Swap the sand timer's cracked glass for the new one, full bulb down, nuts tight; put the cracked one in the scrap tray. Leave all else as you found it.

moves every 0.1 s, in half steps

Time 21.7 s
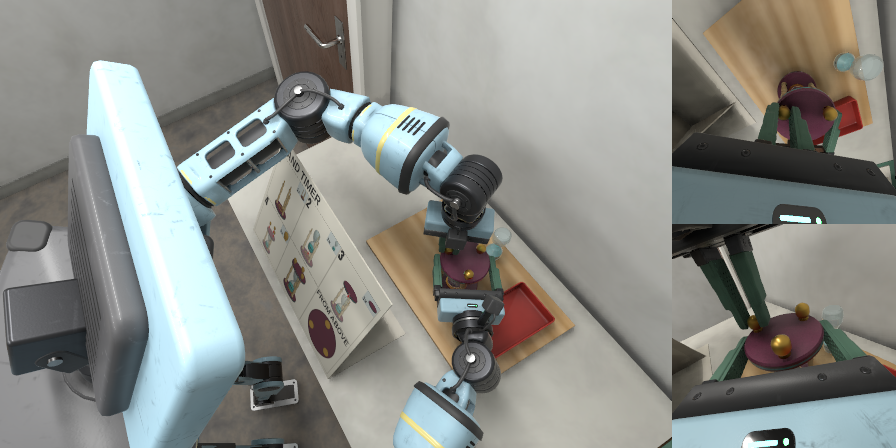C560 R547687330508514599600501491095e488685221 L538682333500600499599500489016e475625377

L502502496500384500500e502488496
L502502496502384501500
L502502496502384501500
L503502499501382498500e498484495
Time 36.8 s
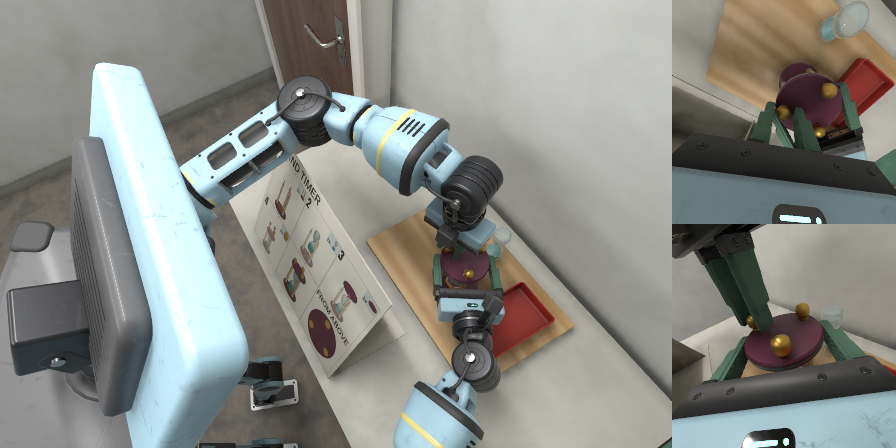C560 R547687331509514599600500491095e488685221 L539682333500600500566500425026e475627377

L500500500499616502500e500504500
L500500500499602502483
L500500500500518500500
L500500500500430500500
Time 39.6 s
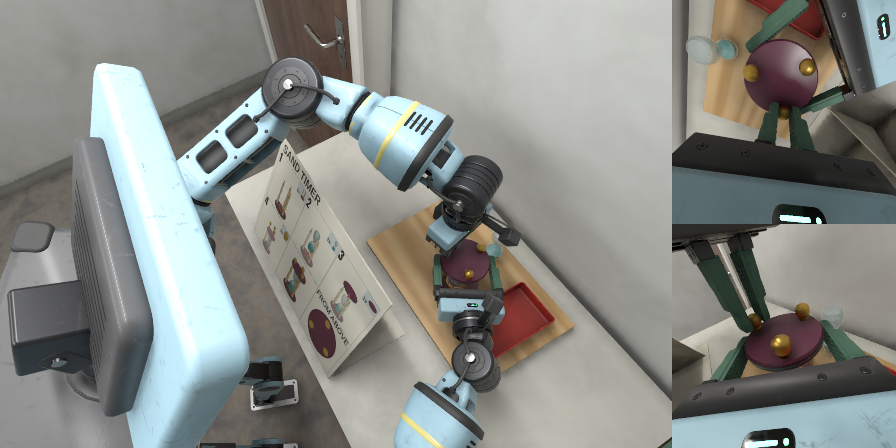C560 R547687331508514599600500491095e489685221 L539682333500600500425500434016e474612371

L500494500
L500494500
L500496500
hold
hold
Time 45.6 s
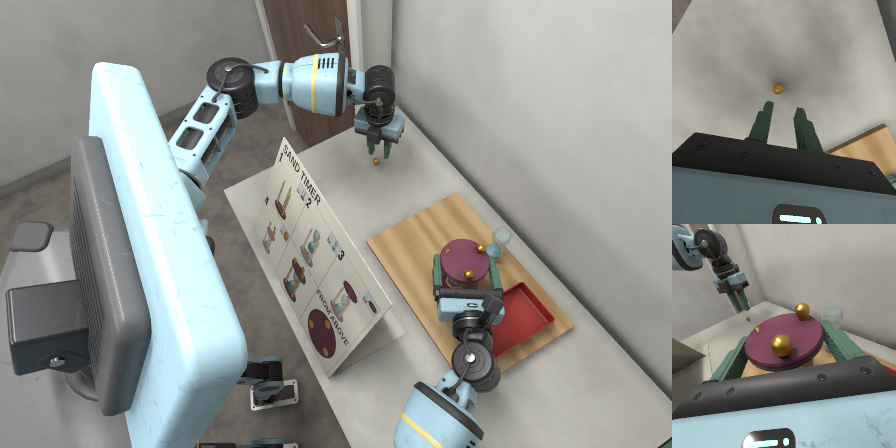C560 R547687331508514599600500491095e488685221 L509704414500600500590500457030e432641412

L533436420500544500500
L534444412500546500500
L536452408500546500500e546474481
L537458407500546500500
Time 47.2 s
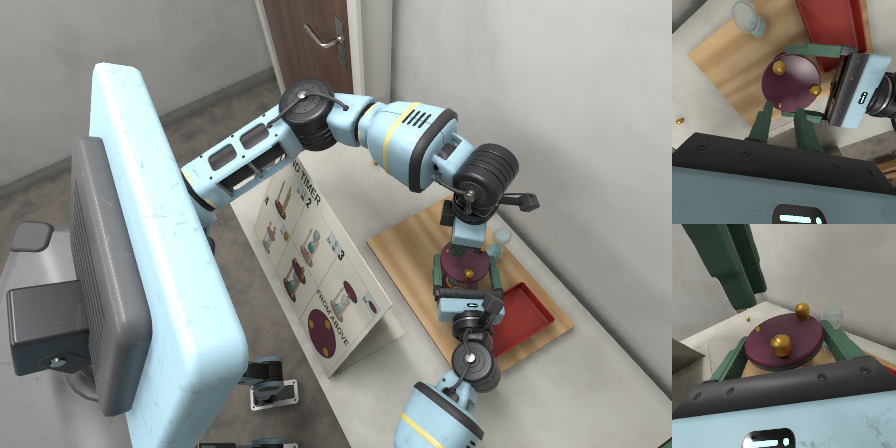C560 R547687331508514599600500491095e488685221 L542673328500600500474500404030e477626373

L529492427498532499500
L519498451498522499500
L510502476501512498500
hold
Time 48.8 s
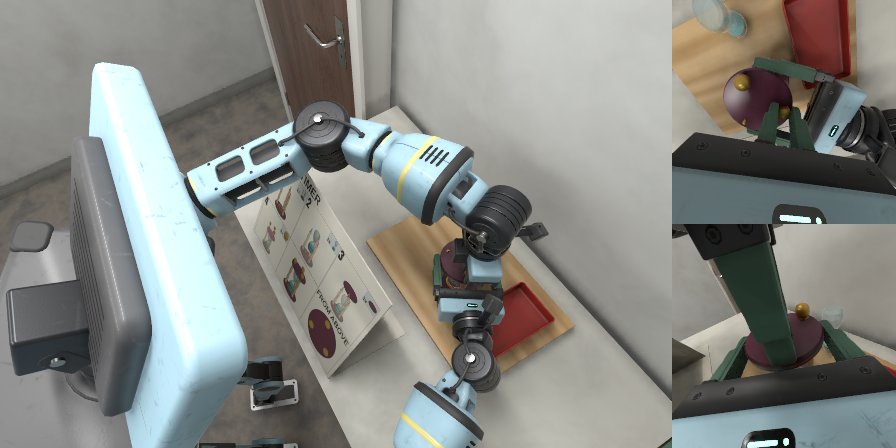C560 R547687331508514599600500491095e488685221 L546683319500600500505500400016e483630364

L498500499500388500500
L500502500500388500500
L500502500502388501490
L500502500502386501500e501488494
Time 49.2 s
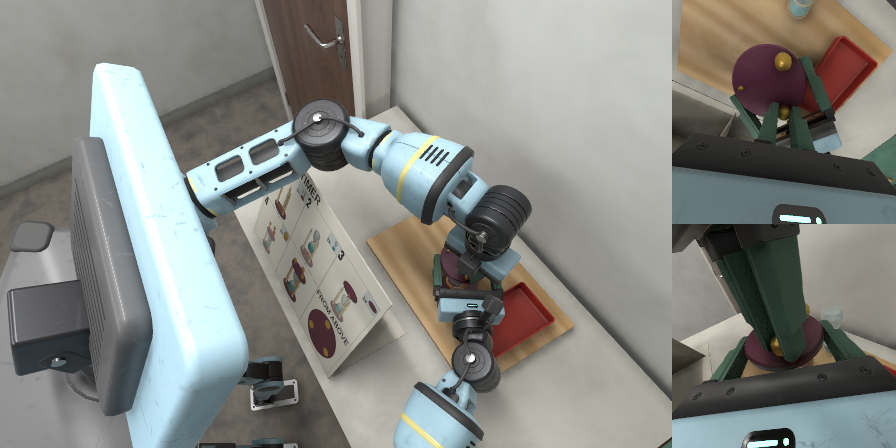C560 R547687330508514599600500491095e488685221 L546683319500600500578500438016e483629363

L498500499503384499500
L498500499501382498500
L500502500500382500500
L501502498500382500500
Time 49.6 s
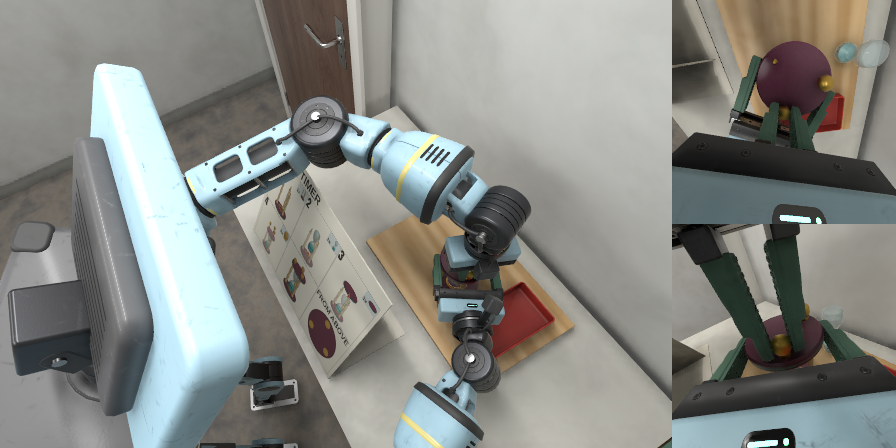C560 R547687330508514599600500491095e489685220 L546683319500600500597500523016e482627363

L501502498500382500500e498484495
L501502498500384500500
L500502500500382500500
L500502500502382501500
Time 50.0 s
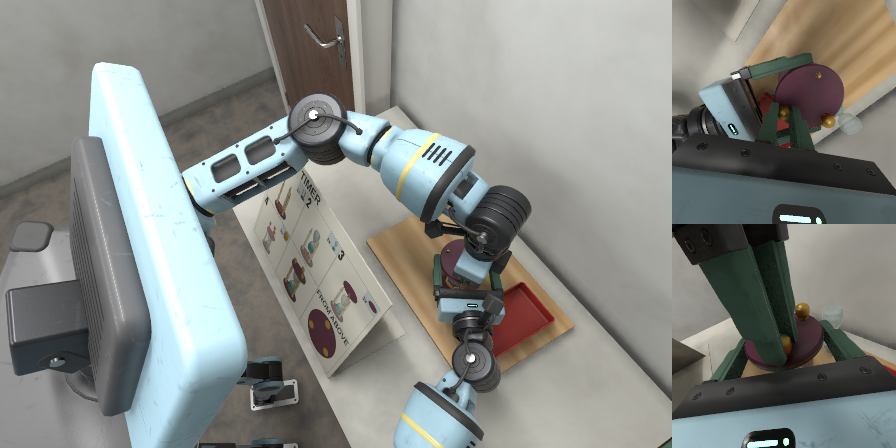C560 R547687330508514599600500492095e488685221 L546683319500600500543500590016e482624362

L500502500502382501500
L501502498503382499500
L500502500501382498500
L500502500501382498500e498484495
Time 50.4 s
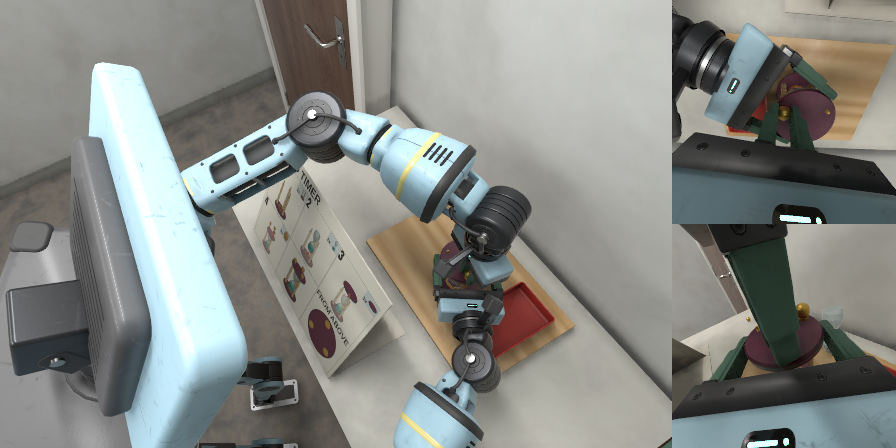C560 R547687330508514599600500492095e488685221 L546683319500600500456500590016e482622362

L502502501502384501500
L500502500502382501500
L500502500502382501500
L500502500502384501500
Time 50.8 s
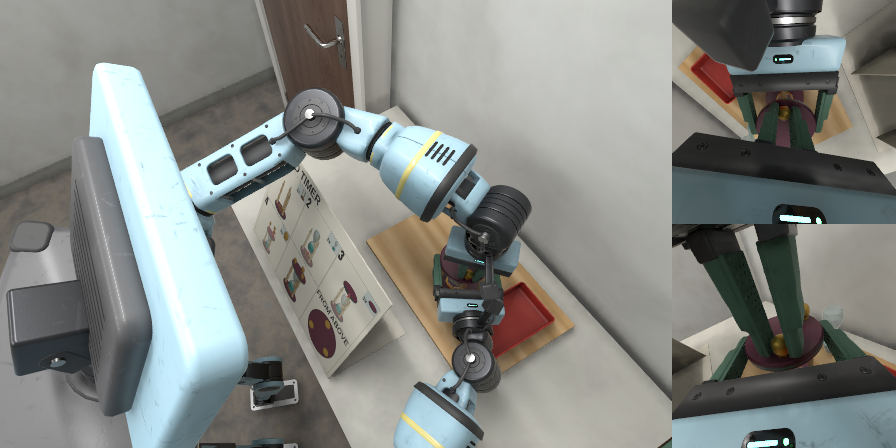C560 R547687330508514599600500492095e488685221 L546683319500600500403500522016e481619360

L500502500502382501500e498480487
L500502500502382501500
L500502500502384501500
L499502502500418500500
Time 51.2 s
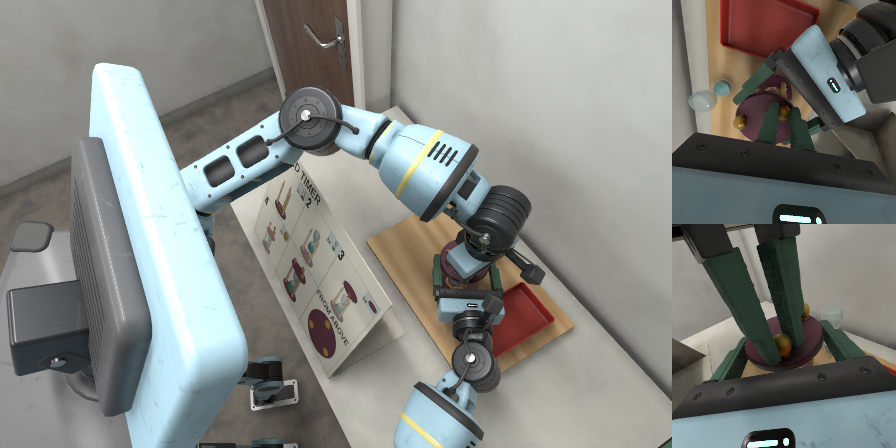C560 R547687330508514599600500492095e488685221 L546683319500600500419500441016e481615358

L499502502500468500500
L500502500500492500500
hold
L500502500500502500510
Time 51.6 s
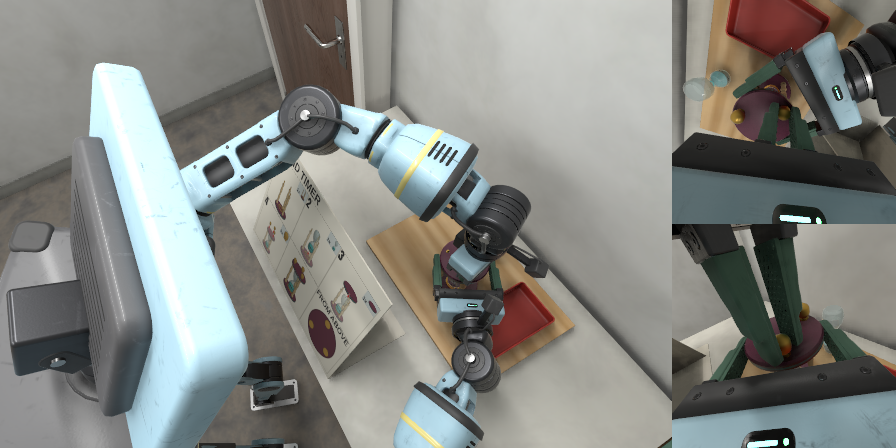C560 R547687331508514599600500492095e488685221 L546683319500600500424500435016e481614358

L500502500500538500500
L500502500500586500500
L499500502500610500500
L500498500500616500500
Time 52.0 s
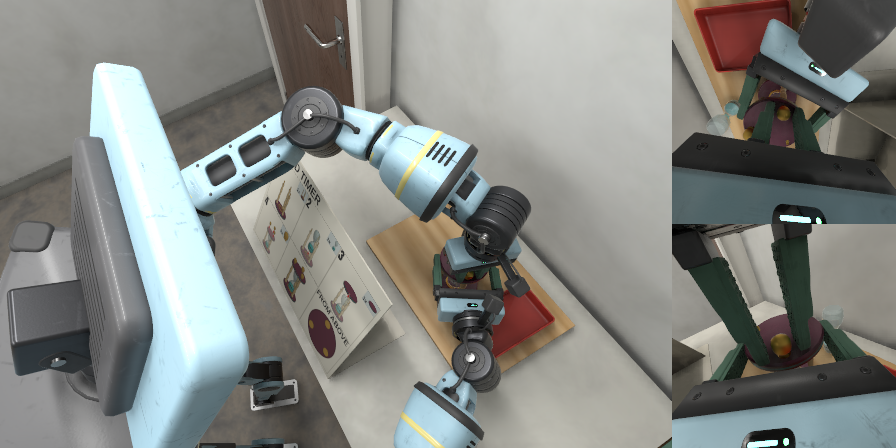C560 R547687331508514599600500491095e488685221 L546683319500600500400500493026e481617359

L500500500499616502500
L500500500497616501500
L500500500498616499500e501510507
L500500500498618499500
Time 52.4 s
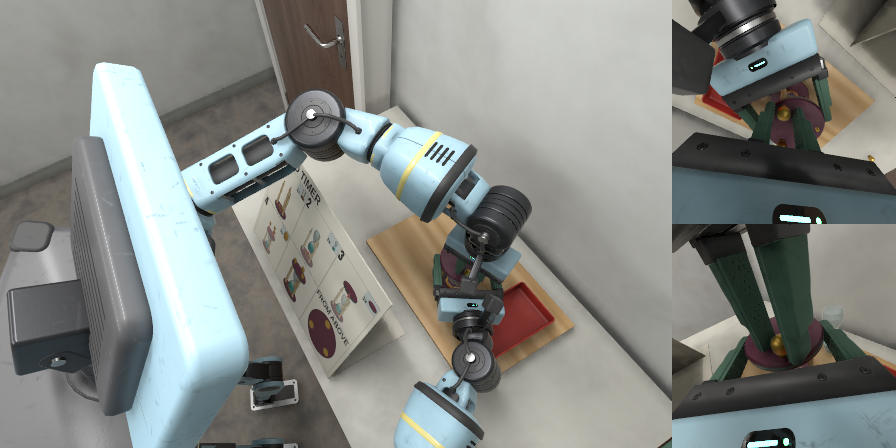C560 R547687331508514599600500492095e488685221 L546683319500600500432500573026e482620361

L500500500500618500500
L502500501500616500500
L502500501500616500500
L499500502500616500500e500506504
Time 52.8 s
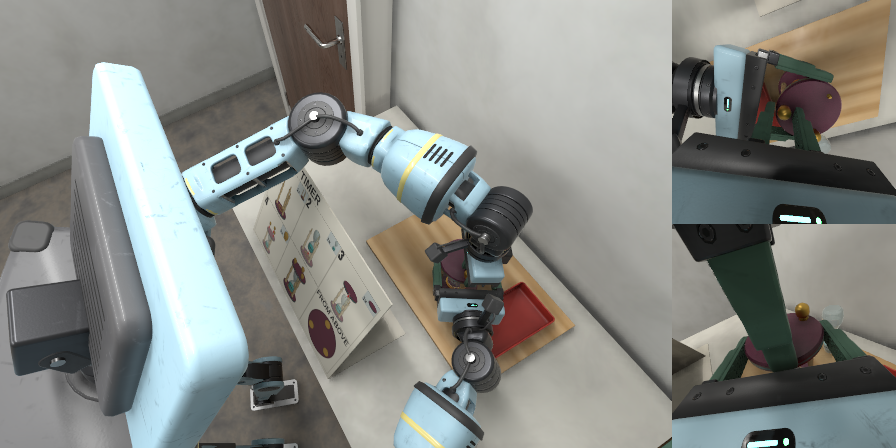C560 R547687331508514599600500491095e488685221 L546683319500600501514499599026e482624362

L500500500498618499500
L500500500497616501500
L500502500499616502500
L500500500500616500500
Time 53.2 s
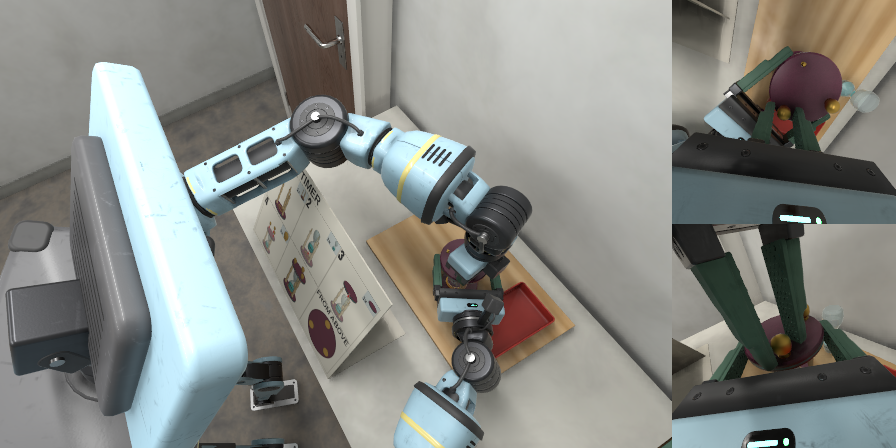C560 R547687331508514599600500491095e488685221 L546683319500600500586500551026e482626362

L500500500500616500500e499502502
L500500500500616500500
L501500498498618499500
L500500500499618502500
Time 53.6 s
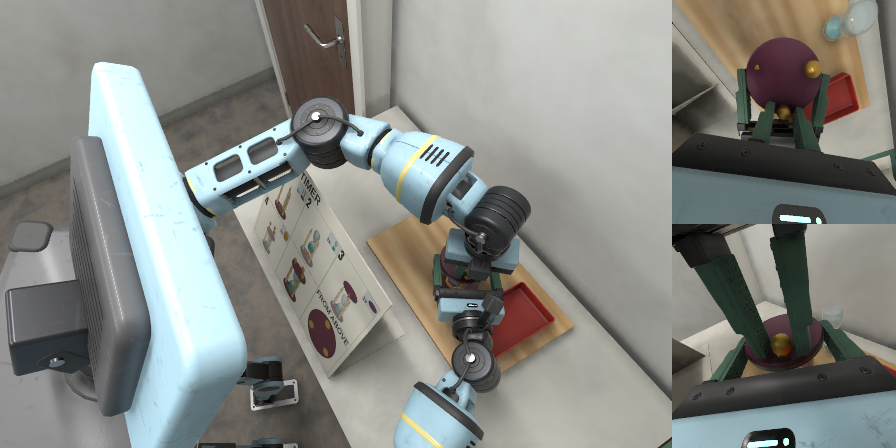C560 R547687331508514599600500491095e488685221 L546683319501600500597499476026e482627363

L500500500499618502500
L499500497500618500500
L500500500500616500500
L499500502499612502484e499504502
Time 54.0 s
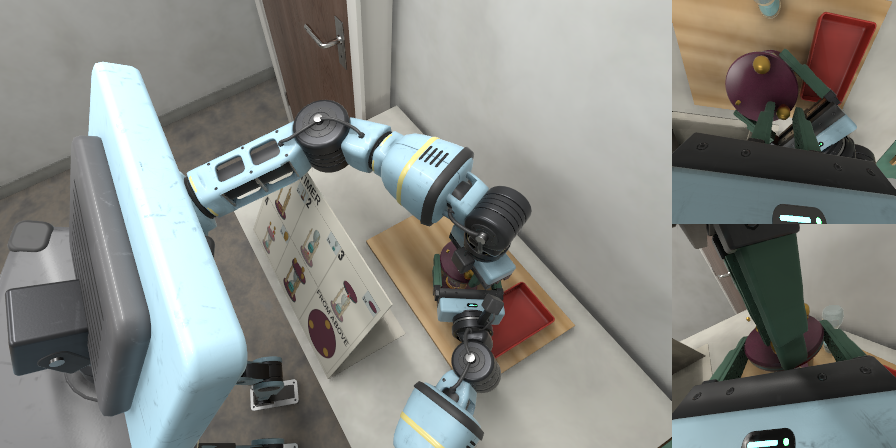C560 R547687331508514599600500491095e488685221 L546683319500600500533500405025e483630364

L500500500500546500500
L500500500500452500500
L500500500500396500500
L500500500500384500500
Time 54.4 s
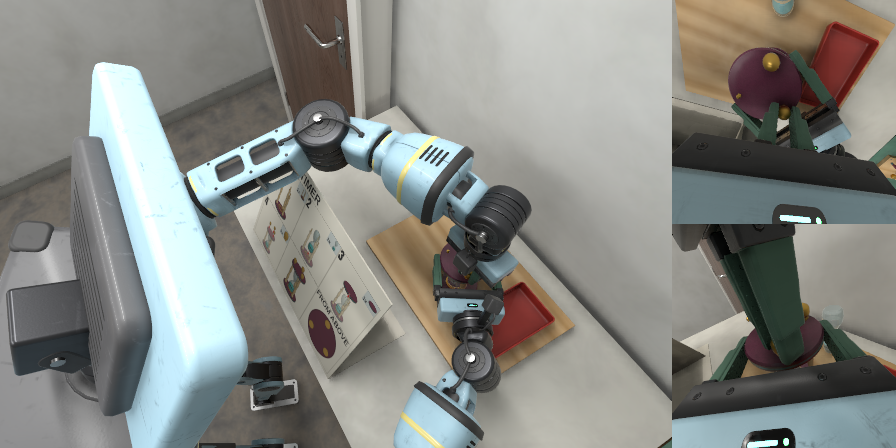C560 R547687331508514599600500491095e488685221 L546683319500600500564500423016e483629364

L500500500501384498500e499484497
L500500500503382499490
L500500500502382501500
L500500500500382500500
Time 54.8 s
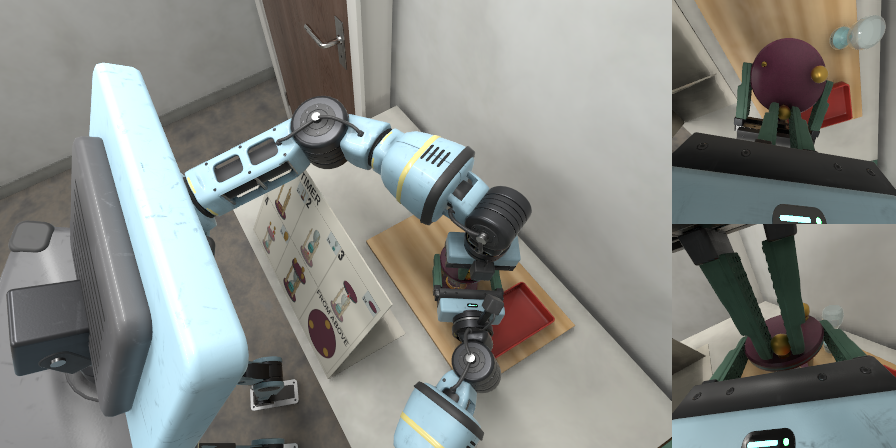C560 R547687331508514599600500491095e488685221 L546683319500600500600500491016e482627363

L500500500500382500500
L500500500500384500500
L500500500502384501500e498486495
L500500500502384501500
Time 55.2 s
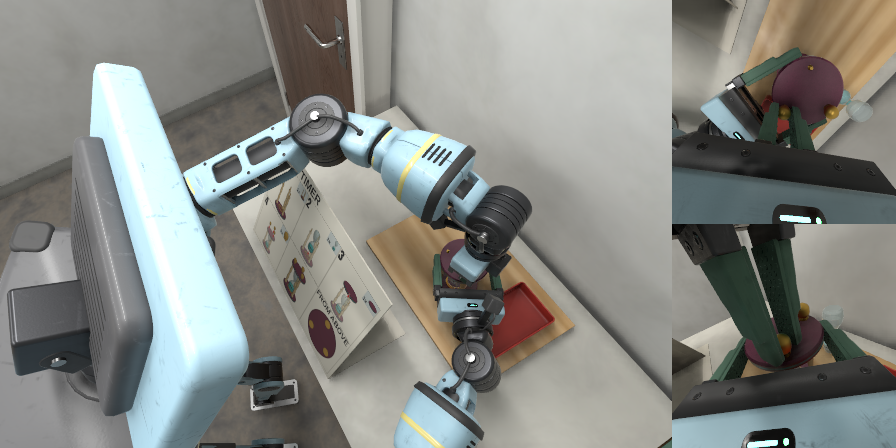C560 R547687331508514599600500492095e489685221 L546683319500600500561500579016e482625362

L498500499502382501500
L500500500501382498500
L500500500501384498500
L500500500502382501500e497484492
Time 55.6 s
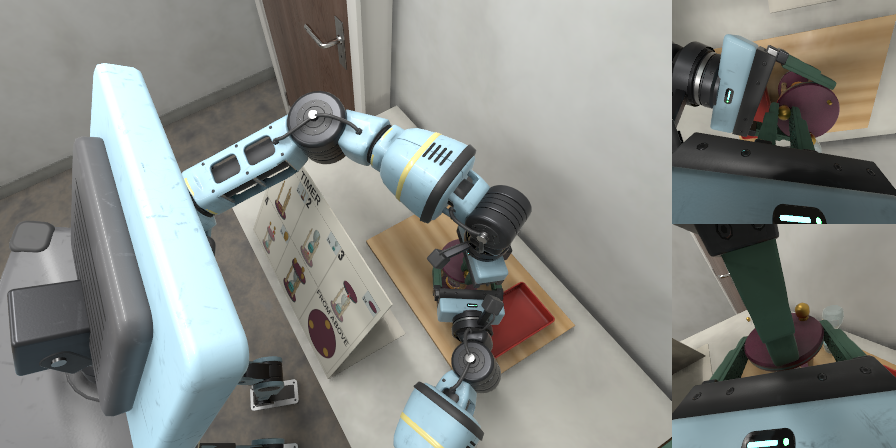C560 R547687331508514599600500491095e488685221 L546683319500600500477500597016e482623362

L500500500502382501500
L498500499502382501500
L498500499502384501500
L498500499502384501500
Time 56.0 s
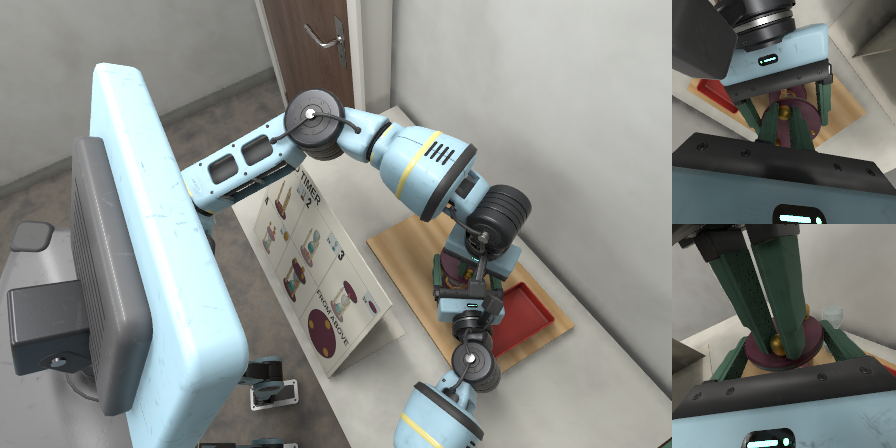C560 R547687330508514599600500491095e488685221 L546683319500600500410500543016e481620361

L500500500502382501500e498484490
L500500500502382501500
L498500499502384501500
L498500499502386501500
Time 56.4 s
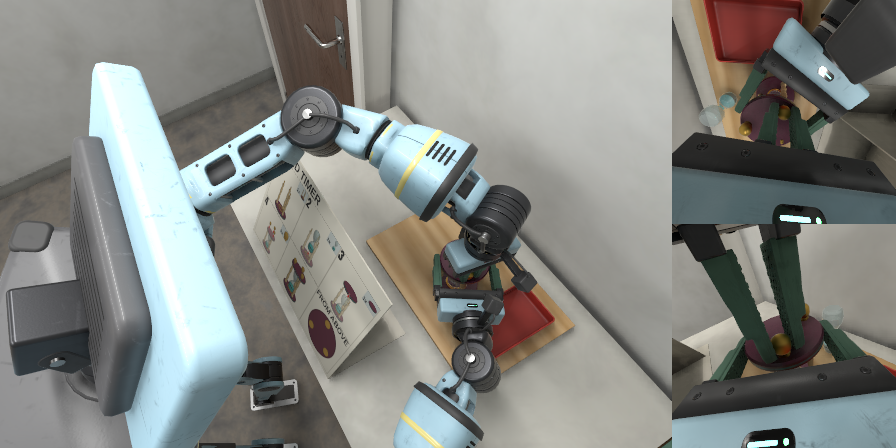C560 R547687330508514599600500491095e488685221 L546683319500600500410500457016e481617359

L500500500500418500500
L500500500500466500500
hold
hold
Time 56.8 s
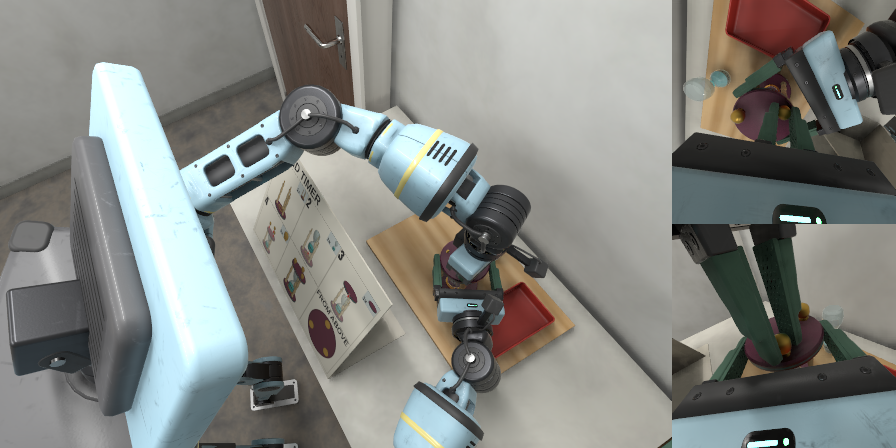C560 R547687331508514599600500491095e488685221 L546683319500600500424500435016e481615358

L500500500500550500510e500500500
L500500500500600500500
L501500498499616502500
L500500500499616502500
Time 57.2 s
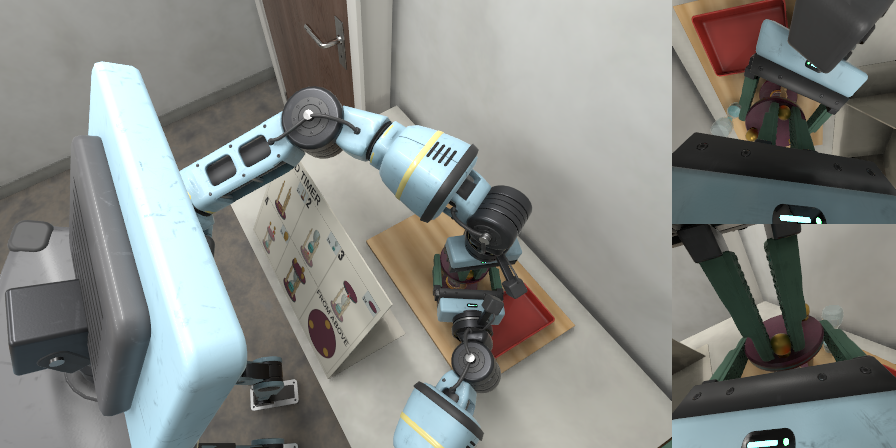C560 R547687330509514599600501491095e488685221 L546683319499600500400499499020e481617359

L498500499497616501500
L500500500498618499500
L502500501498618499500
L500500500500616500500
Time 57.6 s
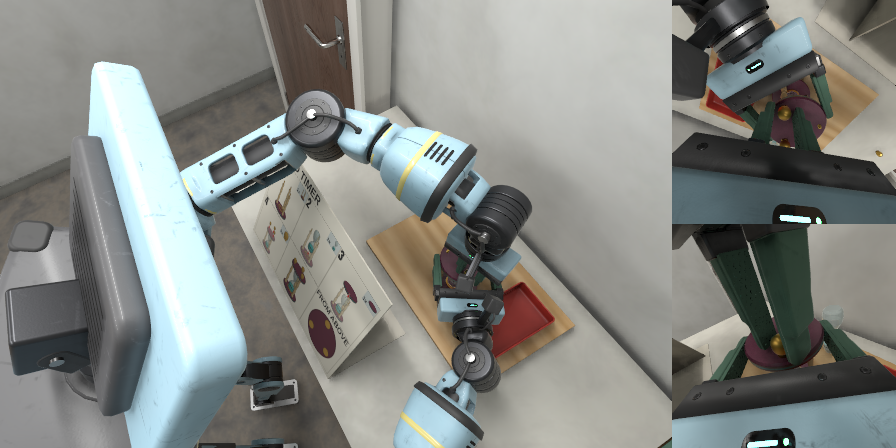C560 R547687331508514599600500491095e488685221 L546683319500600500429500570026e482621361

L499502502500616500500e501506503
L500500500500618500500
L500498500500616500500
L500500500499616502500
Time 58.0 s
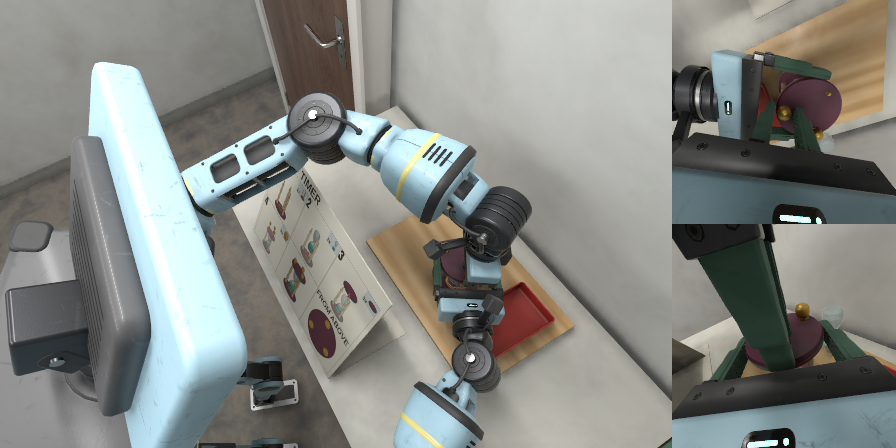C560 R547687331508514599600500491095e488685221 L546683319500600501521499598026e482623362

L500502500499616502500
L500500500498616499500
L500500500498618499500
L500500500500618500500e502506501
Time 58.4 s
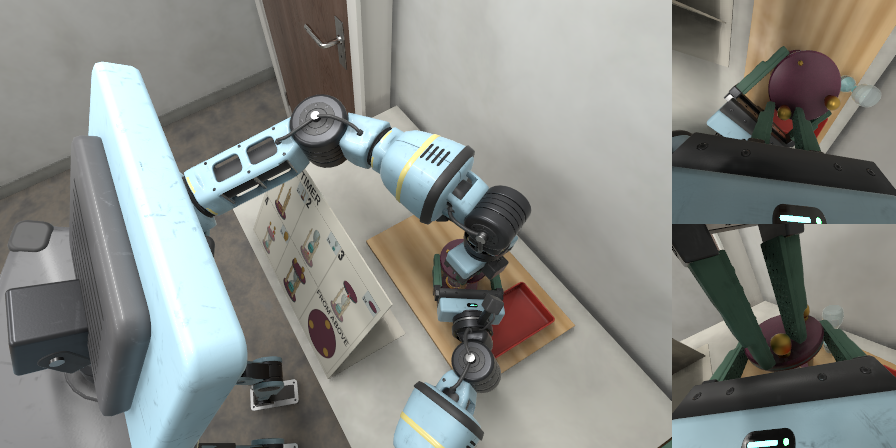C560 R547687331508514599600500491095e488685221 L546683319500600500589500546026e482626363

L500500500500616500500
L500500500499618502500
L500500500499618502500
L500500500500616500500
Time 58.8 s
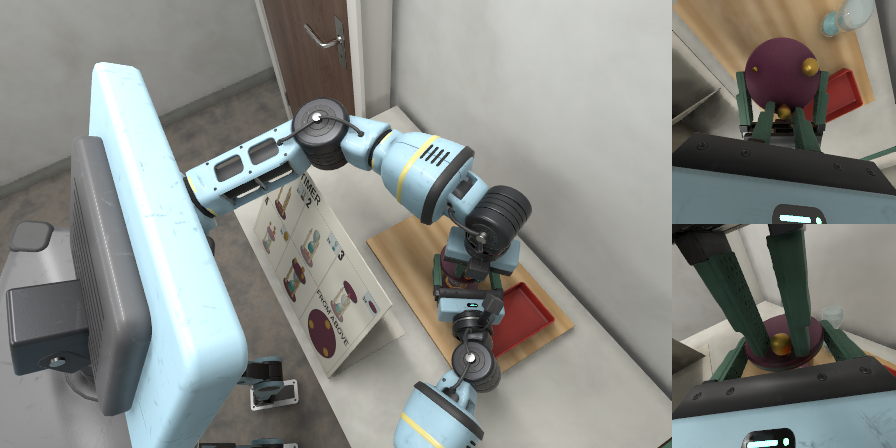C560 R547687331508514599600500491095e488685221 L546683319500600500591500459026e483628363

L500500500500618500500e499502502
L500500500500616500500
L500500500499616502500
L500500500499602502484
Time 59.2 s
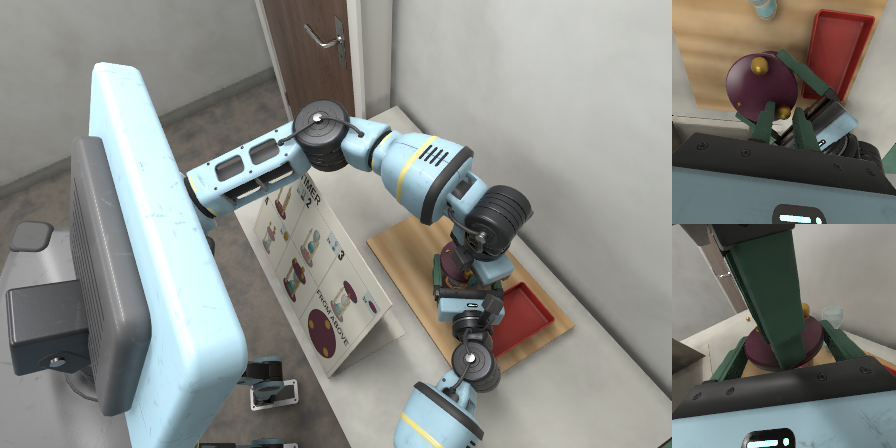C560 R547687331508514599600500491095e488685221 L546683319500600500528500404026e483629364

L500500500500520500500
L500500500500430500500
L500500500500390500500e499486497
L500500500501382498500
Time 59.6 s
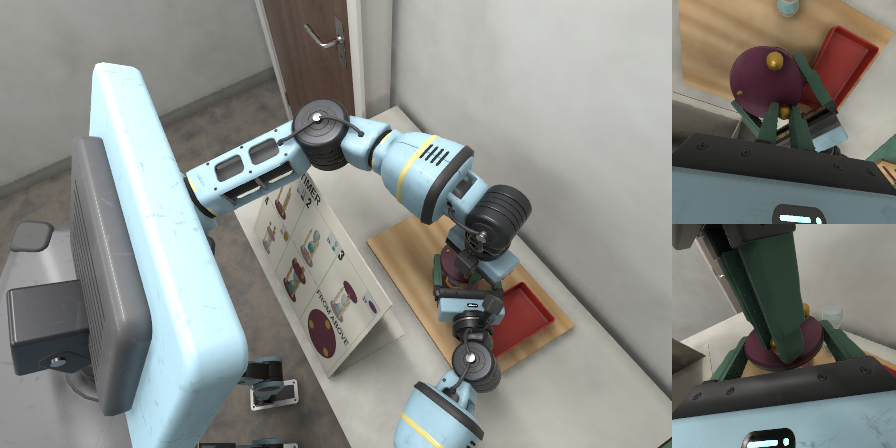C560 R547687331508514599600501491095e488685221 L546683319500600500561500421016e483629363

L500500500503382499500
L500500500500382500490
L500500500500384500500
L500500500500384500500
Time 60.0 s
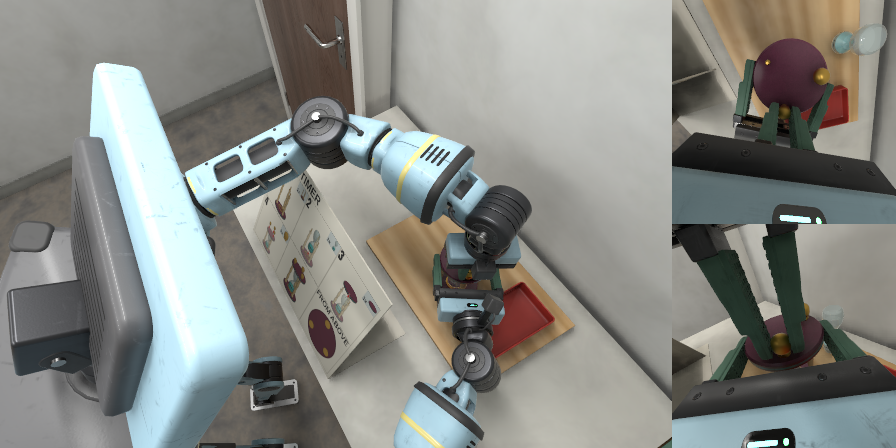C560 R547687331508514599600500492095e488685221 L546683319500600500600500509016e482627363

L500500500500382500500e500488496
L500500500502384501500
L500500500502384501500
L500502500503384499500
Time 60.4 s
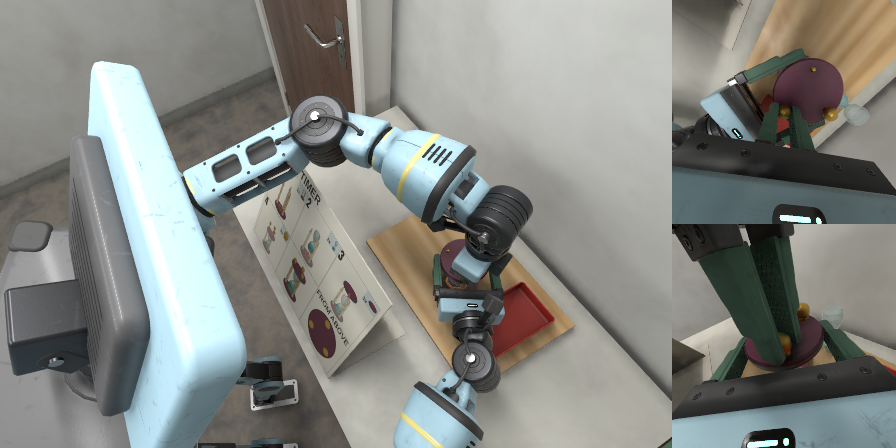C560 R547687330508514599600500492095e488685221 L546683319500600500556500583016e482625362

L500500500501382498500
L500500500500384500500e497482496
L500500500500384500500
L498502499502382501500
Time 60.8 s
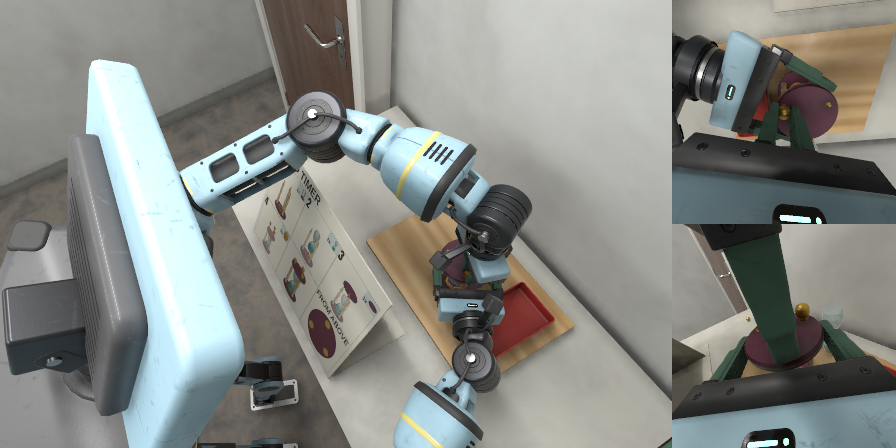C560 R547687330508514599600500492095e488684221 L546683319500600500471500596016e482622362

L498502499502382501500
L498502499502382501500
L500502500502384501500
L500502500502382501500
